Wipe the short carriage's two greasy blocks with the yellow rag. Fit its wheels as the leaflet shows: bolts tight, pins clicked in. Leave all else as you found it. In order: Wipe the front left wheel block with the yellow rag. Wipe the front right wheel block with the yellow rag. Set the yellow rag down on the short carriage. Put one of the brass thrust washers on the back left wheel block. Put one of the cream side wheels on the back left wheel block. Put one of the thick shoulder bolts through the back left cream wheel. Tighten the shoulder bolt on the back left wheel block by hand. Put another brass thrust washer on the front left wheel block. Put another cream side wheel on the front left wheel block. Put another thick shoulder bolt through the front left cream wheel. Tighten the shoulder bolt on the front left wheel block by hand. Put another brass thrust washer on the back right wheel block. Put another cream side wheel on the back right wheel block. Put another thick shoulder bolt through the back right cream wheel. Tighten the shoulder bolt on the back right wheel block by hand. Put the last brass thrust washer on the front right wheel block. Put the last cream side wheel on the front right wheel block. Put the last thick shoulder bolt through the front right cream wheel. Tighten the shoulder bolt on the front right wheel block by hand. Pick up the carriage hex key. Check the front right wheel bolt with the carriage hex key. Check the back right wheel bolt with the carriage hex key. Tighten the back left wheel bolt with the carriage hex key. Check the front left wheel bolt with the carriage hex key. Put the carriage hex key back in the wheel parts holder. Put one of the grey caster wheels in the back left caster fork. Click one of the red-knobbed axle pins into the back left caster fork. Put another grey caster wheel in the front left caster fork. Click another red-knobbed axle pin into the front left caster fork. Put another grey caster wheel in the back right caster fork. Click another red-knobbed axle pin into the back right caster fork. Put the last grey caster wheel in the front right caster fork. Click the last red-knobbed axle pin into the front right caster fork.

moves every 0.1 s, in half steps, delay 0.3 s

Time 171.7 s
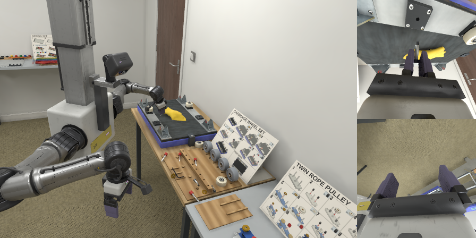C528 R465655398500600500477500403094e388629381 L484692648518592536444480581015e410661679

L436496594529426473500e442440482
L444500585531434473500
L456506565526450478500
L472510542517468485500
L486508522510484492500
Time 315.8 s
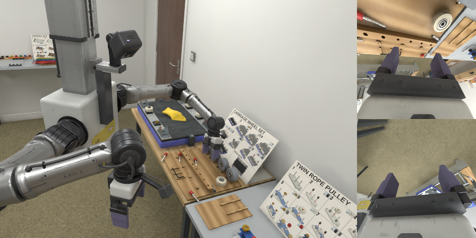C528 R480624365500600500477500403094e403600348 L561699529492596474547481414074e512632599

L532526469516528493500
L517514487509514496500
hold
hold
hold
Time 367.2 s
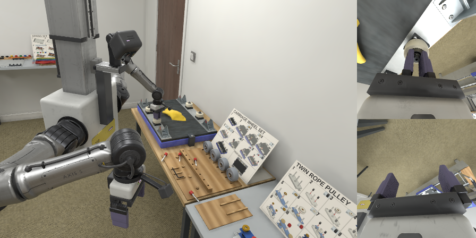C528 R480624365500600500477500403094e403600348 L478702643500600500438500422015e416603642

L500500500500600500500e496504501
L500500500500612500500
L500500500500618500500
L500500500500620500500e498502500
L500500500500620500500
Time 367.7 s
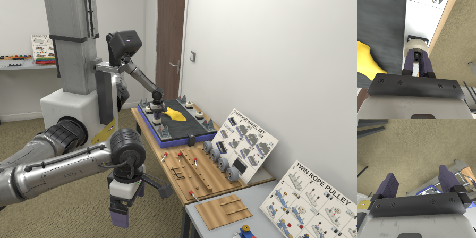C528 R480624365500600500477500403094e403600348 L478702643500600500409500459015e416603642

L500500500500620500500
L500500500500618500500e500502500
L502500500500618500500
L502500500500620500500e496504501
L502500500500620500500
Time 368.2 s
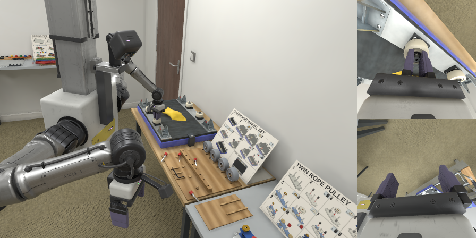C528 R480624365500600500477500403094e403600348 L478702643500600500430500572015e416603642

L502500500500620500500
L502500500500620500500e500500500
L502500500500620500500
L500500500500620500500e494506501
L500500498500620500500
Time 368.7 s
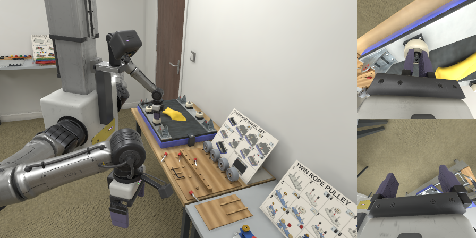C528 R480624365500600500477500403094e403600348 L478702643500600500523500597015e416603642

L500500498500620500500
L500500498500620500500
L500500498500620500500e498504500
L500500498500620500500
L500500498500618500500
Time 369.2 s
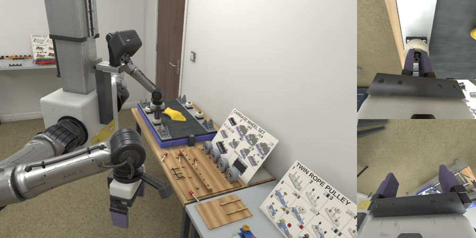C528 R480624365500600500477500403094e403600348 L478702643500600500598500522015e415603642

L500500498500608500500e500500500
L500500498500592500500
L500500500500556500500
hold
hold
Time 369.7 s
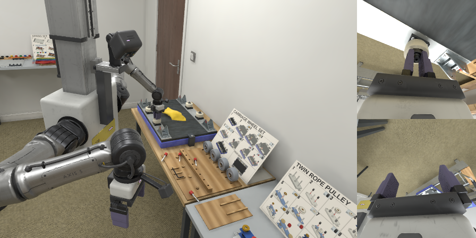C528 R480624365500600500477500403094e403600348 L478703643500600500558500419015e415604642

hold
L500500500500500500510
L500500500500500500508
hold
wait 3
L500500500500480500500
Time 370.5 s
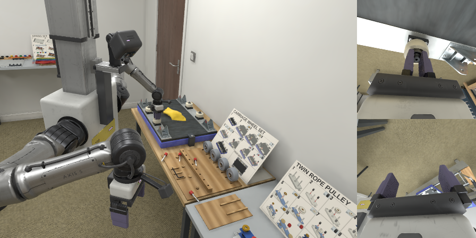C528 R480624365500600500477500403094e403600348 L478703643500600500545500410017e415604642

L500500500500446500500e496506501
L500500500500414500500
L500500500500392500500
L500500500500384500500
L500500500500382500500e500500500
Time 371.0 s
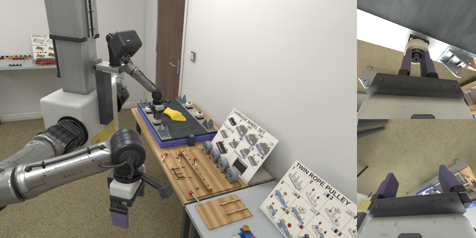C528 R480624365500600500477500403094e403600348 L478703643500600500554500416023e415604642

L500500498500380500500
L500500500500380500500
L500500500500380500500e500502500
L500500500500380500500
L498500500500382500500
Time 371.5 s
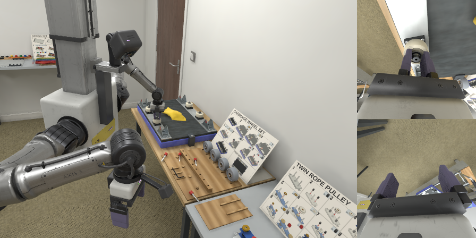C528 R480624365500600500477500403094e403600348 L478703643500600500600500503023e415603642

L500500500500382500500e500500500
L502500500500380500500
L500500500500380500500
L500500500500380500500e500498500
L500500500500380500500
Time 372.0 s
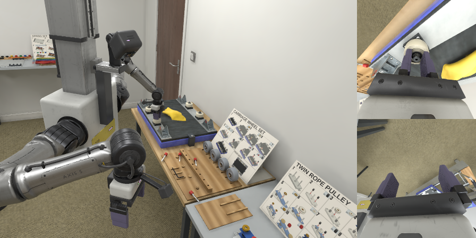C528 R480624365500600500477500403094e403600348 L478703643500600501532500595023e416603642

L500500500500380500500e496502501
L500500500500380500500
L500500500500380500500
L500500500500382500500e498500500
L500500500500380500500
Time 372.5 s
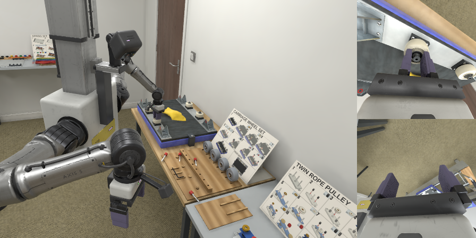C528 R480624365500600500477500403094e403600348 L478703643499600500428499570023e416603642

L500500500500380500500
L500500500500388500500e498498500
L500500500500396500500
L500500500500424500500
L500500500500464500500
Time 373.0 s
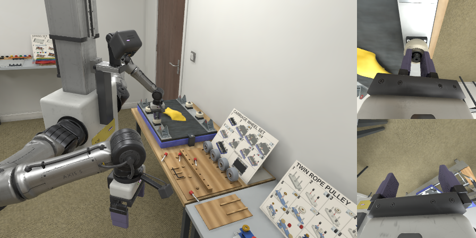C528 R480624365500600500477500403094e403600348 L478703643499600500403499476023e416603642

hold
hold
L500500500502502500477
hold
L500500498
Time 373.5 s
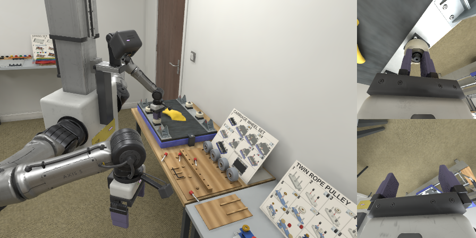C528 R480624365500600500477500403094e403600348 L478703643500600499438499421023e417602642

hold
hold
hold
L500500500500506500500
L500500500498536500500
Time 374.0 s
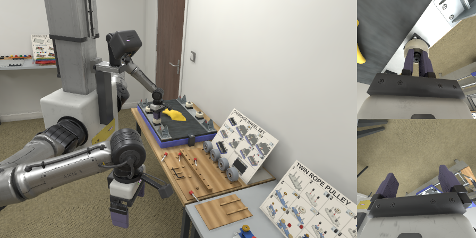C528 R480624365500600500477500403094e403600348 L478703643500600500438500422016e417602642

L500500500498572500500e494506501
L500500500500598500500
L500500500500612500500
L500500500500620500500e498502500
L500500500500620500500
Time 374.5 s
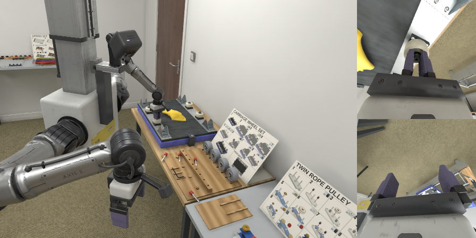C528 R480624365500600500477500403094e403600348 L478703643500600500419500442015e416603642

L500500500500620500500
L500500500500618500500e500500500
L502500500500620500500
L502500500500620500500e496504501
L502500500500620500500
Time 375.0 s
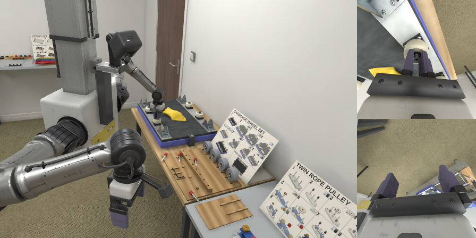C528 R480624365500600500477500403094e403600348 L478703643500600500411500545015e416603642

L502500500500620500500
L502498500500618500500e498502500
L502498500500618500500
L502498500500620500500
L502498500500620500500e500500500
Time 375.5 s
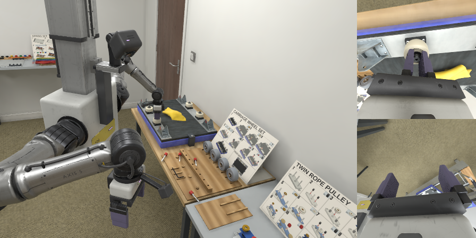C528 R480624365500600500477500403094e403600348 L478703643500600500501500600015e416603642

L502498500500620500500
L500498500500620500500e498504500
L500498500500620500500
L500498498500620500500e494506501
L500498498500620500500
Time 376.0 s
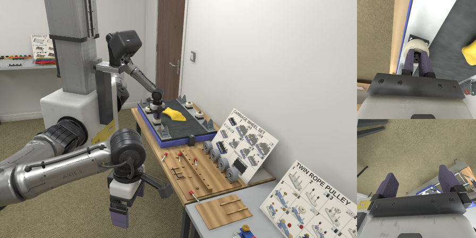C528 R480624365500600500477500403094e403600348 L478703643500600500590500543015e416603642

L500498498500618500500
L500498500500608500500
L500498500500592500500e498502500
L500498500500556500500
hold
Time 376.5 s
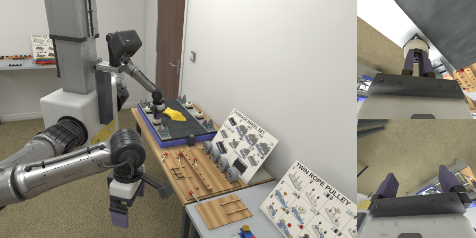C528 R480624365500600500477500403094e403600348 L478703643500600500578500438015e415604643

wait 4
L500496500
hold
hold
L500496500500500500510
L500496500500500500508
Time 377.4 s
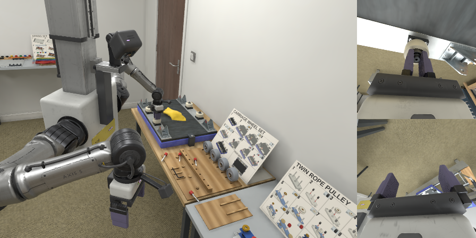C528 R480624365500600500477500403094e403600348 L478703643500600500545500410015e415604643

hold
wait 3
L500500500500480500500
L500500500500446500500
L500500500500414500500e500502500
L500500500500394500500
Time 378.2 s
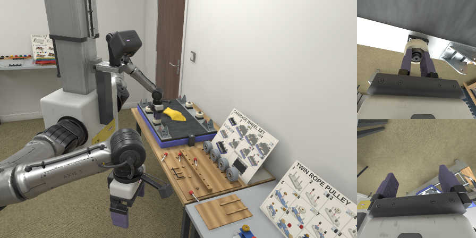C528 R480624365500600500477500403094e403600348 L478702643500600500545500411023e415604642

L500500500500384500500
L500500500500380500500e500500500
L500500500500380500500
L500500500500380500500
L500500500500380500500e500500500
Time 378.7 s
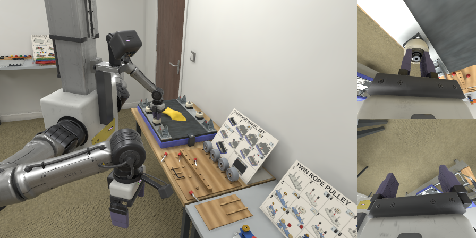C528 R480624365500600500477500403094e403600348 L478702643500600500595500469023e415603642

L502500500500380500500
L500500500500380500500
L500500500500382500500e502500500
L500500500500380500500
L500500500500380500500e500500500
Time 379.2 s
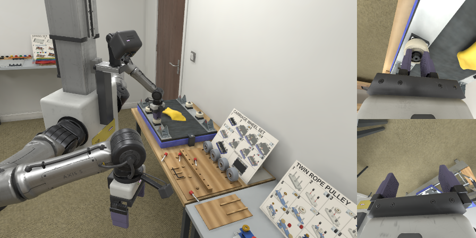C528 R480624365500600500477500403094e403600348 L478702643500600500577500564023e415603642

L500500500500380500500
L500500500500380500500e500500500
L500500500500382500500
L500500500500382500500e496502501
L500500500500380500500
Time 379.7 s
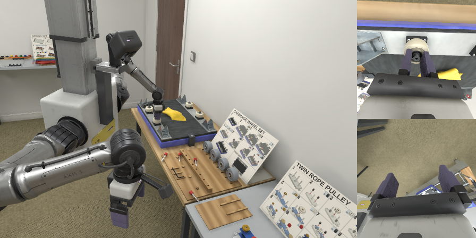C528 R480624365500600500477500403094e403600348 L478702643500600500465499594023e416603642

L500500500500380500500
L500500500500382500500e498500500
L500500500500380498500
L498500500500386500500
L500500500500396500500
